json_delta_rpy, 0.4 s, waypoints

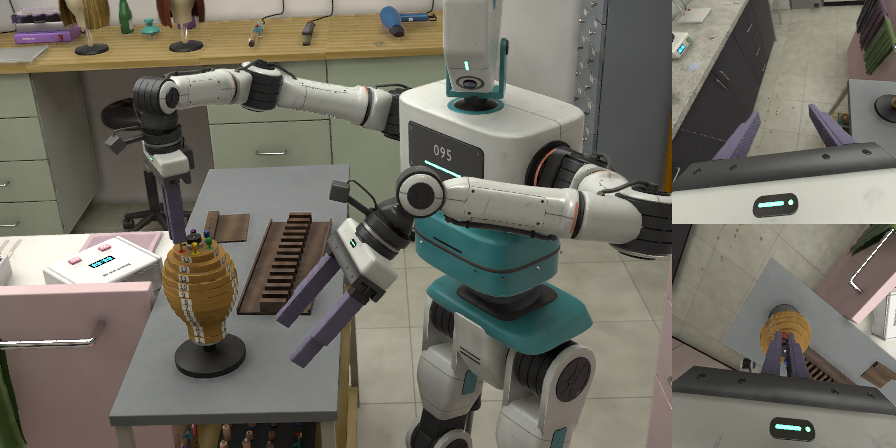R 587 -213 283, 0 0 -100, -17 -99 0, 9. L 631 252 326, 66 -25 -71, -36 -93 -1, 91. Base. Camera 1129 1131 994, -49 -75 -45, -82 57 -6

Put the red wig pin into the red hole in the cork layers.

{"right": {"position": {"x": -0.3, "y": 0.0, "z": -15.9}, "grip": 0.00}, "left": {"position": {"x": -0.1, "y": -0.2, "z": 0.0}, "rotation": {"roll": 0.0, "pitch": 0.1, "yaw": 0.1}}, "base": {"forward": 0.0, "left": -0.1, "turn_left": 0.0}}
